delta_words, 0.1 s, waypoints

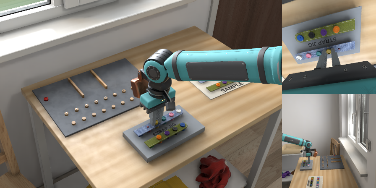R 89 871 909, 0 100 0, -80 0 -59, 15. Base. Camera 923, 3 64 77, 100 -4 0

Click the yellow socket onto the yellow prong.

R right 1 up 1 cw 1 close 15 B500500500
